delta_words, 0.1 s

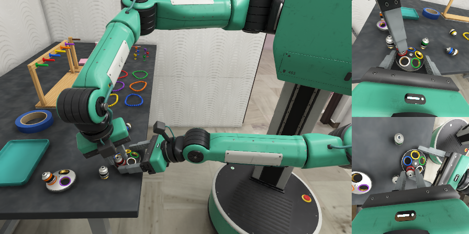R -141 423 424, 16 95 29, 91 -25 33, 27. L -118 454 453, -90 40 15, 16 -1 99, 79. Camera 471, 2 56 83, 100 -4 0

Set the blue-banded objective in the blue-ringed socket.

R up 6 near 2 L right 0 tipaway 0 close 9
